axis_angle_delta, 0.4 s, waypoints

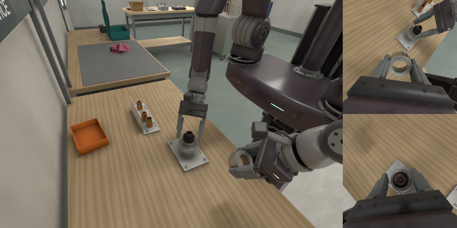R 362 -52 96, 37 47 -80, 78 -62 0, 64. L 332 146 177, 19 -57 -80, -81 -55 20, 54. Base. Camera 610 321 539, -34 -71 -61, -91 41 2

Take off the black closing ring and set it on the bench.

right position: 0.0 0.0 0.0; gripper: 3.1
left position: 0.0 0.0 0.0; gripper: 4.4
base: 0.0 0.0 0.0
